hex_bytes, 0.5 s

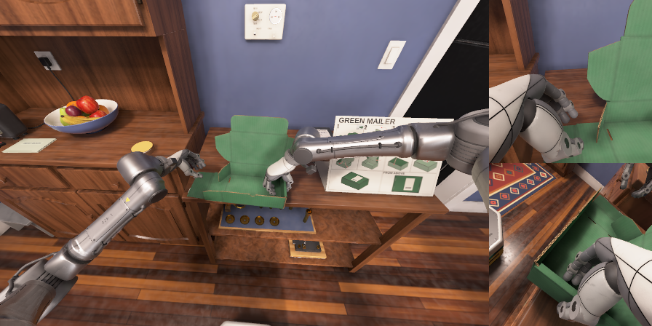R 139 533 435, 24 97 -2, -97 24 6, 35, tips 14 25 134, 25 75 135, 6 78 135, -11 77 131. L -170 463 478, 57 80 16, 9 13 -99, 32, tips 15 -27 134, 25 -75 136, 7 -75 135, -12 -75 131. Base. Camera 1365, 0 67 75, 100 0 0

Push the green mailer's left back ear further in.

80F8497DA8008008007DB7EC78A7FF80187B801801875801802878803800800800800800800B21800800800800800800800800800800800800800800800
